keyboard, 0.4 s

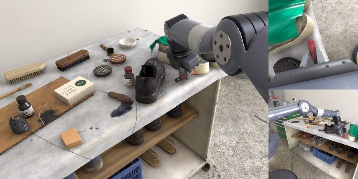R 154 484 746, 19 93 30, 59 14 -80, 22. Camera 518, -4 59 81, 100 7 0

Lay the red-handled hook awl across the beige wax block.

> a18 r68 s13 x8
